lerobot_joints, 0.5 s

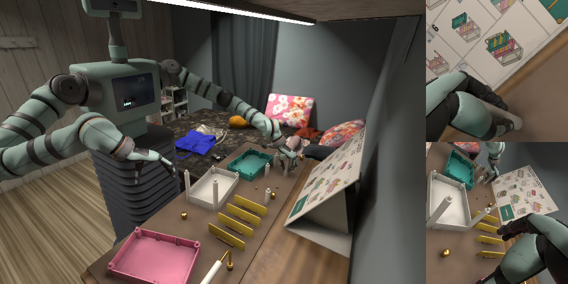R joints 28 64 -19 123 98 -77 17, 421 -211 1020, 5 7 -100, 61 78 9, 81, tips 13 -10 103, 18 89 104, 3 90 105. L joints 55 40 -53 52 60 -51 50, 653 317 847, 0 0 -100, -99 -13 0, 11, tips 13 -26 105, 18 -49 106, 3 -51 106. Torso joints 308. Base. Camera 852 -509 1374, -53 72 -44, 81 59 -2
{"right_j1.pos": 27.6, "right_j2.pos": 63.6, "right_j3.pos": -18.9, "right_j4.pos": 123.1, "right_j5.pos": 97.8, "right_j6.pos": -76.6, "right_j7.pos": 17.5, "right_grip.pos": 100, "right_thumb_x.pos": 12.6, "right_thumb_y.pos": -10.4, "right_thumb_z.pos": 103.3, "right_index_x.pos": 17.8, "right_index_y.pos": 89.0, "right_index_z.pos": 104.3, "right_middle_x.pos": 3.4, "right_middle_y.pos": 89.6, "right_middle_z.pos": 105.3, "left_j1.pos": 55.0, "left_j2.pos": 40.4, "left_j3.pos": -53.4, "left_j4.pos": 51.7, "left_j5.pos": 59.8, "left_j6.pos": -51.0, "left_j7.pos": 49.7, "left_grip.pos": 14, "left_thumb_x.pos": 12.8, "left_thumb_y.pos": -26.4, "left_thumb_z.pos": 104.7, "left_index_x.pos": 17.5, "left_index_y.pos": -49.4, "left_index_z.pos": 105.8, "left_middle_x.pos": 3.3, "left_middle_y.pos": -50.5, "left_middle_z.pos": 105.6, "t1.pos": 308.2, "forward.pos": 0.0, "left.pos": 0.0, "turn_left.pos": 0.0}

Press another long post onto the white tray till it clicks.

{"right_j1.pos": 27.5, "right_j2.pos": 63.6, "right_j3.pos": -18.9, "right_j4.pos": 123.2, "right_j5.pos": 97.7, "right_j6.pos": -76.6, "right_j7.pos": 17.6, "right_grip.pos": 100, "right_thumb_x.pos": 12.6, "right_thumb_y.pos": -10.3, "right_thumb_z.pos": 103.3, "right_index_x.pos": 17.8, "right_index_y.pos": 89.0, "right_index_z.pos": 104.3, "right_middle_x.pos": 3.4, "right_middle_y.pos": 89.6, "right_middle_z.pos": 105.3, "left_j1.pos": 52.1, "left_j2.pos": 52.6, "left_j3.pos": -53.5, "left_j4.pos": 68.0, "left_j5.pos": 67.7, "left_j6.pos": -53.0, "left_j7.pos": 45.1, "left_grip.pos": 0, "left_thumb_x.pos": 13.9, "left_thumb_y.pos": -38.1, "left_thumb_z.pos": 101.4, "left_index_x.pos": 16.9, "left_index_y.pos": -41.5, "left_index_z.pos": 103.3, "left_middle_x.pos": 3.2, "left_middle_y.pos": -46.7, "left_middle_z.pos": 103.6, "t1.pos": 308.3, "forward.pos": 0.0, "left.pos": 0.1, "turn_left.pos": 0.0}
